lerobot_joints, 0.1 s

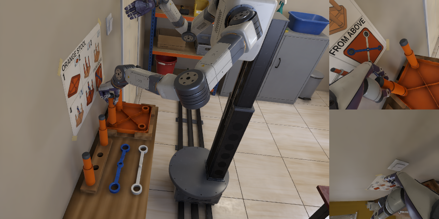R joints 26 32 -12 124 -105 56 -81, 505 -66 544, -3 99 14, 90 8 -43, 96, tips 15 -12 123, 21 106 124, 4 106 125, -13 107 122, -28 104 102. L joints 55 52 -78 94 56 -40 18, 578 223 182, 0 0 -100, -86 50 0, 22, tips 15 -28 125, 24 -64 126, 7 -65 125, -10 -42 56, -22 -42 51. Torso joints 887. Base. Camera 347 1073 839, -2 -78 -62, -99 -5 10
{"right_j1.pos": 25.8, "right_j2.pos": 31.6, "right_j3.pos": -11.9, "right_j4.pos": 124.2, "right_j5.pos": -105.0, "right_j6.pos": 56.3, "right_j7.pos": -81.5, "right_grip.pos": 100, "right_thumb_x.pos": 14.9, "right_thumb_y.pos": -12.0, "right_thumb_z.pos": 123.1, "right_index_x.pos": 21.1, "right_index_y.pos": 105.6, "right_index_z.pos": 124.2, "right_middle_x.pos": 3.9, "right_middle_y.pos": 106.3, "right_middle_z.pos": 125.3, "right_ring_x.pos": -12.6, "right_ring_y.pos": 106.7, "right_ring_z.pos": 121.6, "right_little_x.pos": -28.1, "right_little_y.pos": 104.4, "right_little_z.pos": 102.2, "left_j1.pos": 54.9, "left_j2.pos": 52.4, "left_j3.pos": -77.7, "left_j4.pos": 94.2, "left_j5.pos": 56.2, "left_j6.pos": -40.1, "left_j7.pos": 18.4, "left_grip.pos": 22, "left_thumb_x.pos": 15.1, "left_thumb_y.pos": -27.8, "left_thumb_z.pos": 124.9, "left_index_x.pos": 23.9, "left_index_y.pos": -64.1, "left_index_z.pos": 126.0, "left_middle_x.pos": 6.6, "left_middle_y.pos": -64.6, "left_middle_z.pos": 124.9, "left_ring_x.pos": -9.8, "left_ring_y.pos": -41.9, "left_ring_z.pos": 56.2, "left_little_x.pos": -21.9, "left_little_y.pos": -41.6, "left_little_z.pos": 50.9, "t1.pos": 886.9, "forward.pos": 0.0, "left.pos": 0.0, "turn_left.pos": 0.0}

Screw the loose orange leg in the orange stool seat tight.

{"right_j1.pos": 25.8, "right_j2.pos": 31.6, "right_j3.pos": -11.9, "right_j4.pos": 124.2, "right_j5.pos": -105.0, "right_j6.pos": 56.3, "right_j7.pos": -81.5, "right_grip.pos": 100, "right_thumb_x.pos": 14.9, "right_thumb_y.pos": -12.0, "right_thumb_z.pos": 123.1, "right_index_x.pos": 21.1, "right_index_y.pos": 105.6, "right_index_z.pos": 124.3, "right_middle_x.pos": 3.9, "right_middle_y.pos": 106.3, "right_middle_z.pos": 125.3, "right_ring_x.pos": -12.6, "right_ring_y.pos": 106.7, "right_ring_z.pos": 121.6, "right_little_x.pos": -28.1, "right_little_y.pos": 104.3, "right_little_z.pos": 102.2, "left_j1.pos": 51.1, "left_j2.pos": 51.1, "left_j3.pos": -73.9, "left_j4.pos": 97.8, "left_j5.pos": 40.7, "left_j6.pos": -48.0, "left_j7.pos": 40.5, "left_grip.pos": 28, "left_thumb_x.pos": 15.0, "left_thumb_y.pos": -24.4, "left_thumb_z.pos": 124.8, "left_index_x.pos": 23.9, "left_index_y.pos": -68.1, "left_index_z.pos": 126.0, "left_middle_x.pos": 6.6, "left_middle_y.pos": -68.6, "left_middle_z.pos": 124.8, "left_ring_x.pos": -9.8, "left_ring_y.pos": -41.8, "left_ring_z.pos": 56.1, "left_little_x.pos": -21.5, "left_little_y.pos": -41.5, "left_little_z.pos": 50.9, "t1.pos": 886.8, "forward.pos": 0.0, "left.pos": 0.0, "turn_left.pos": 0.0}
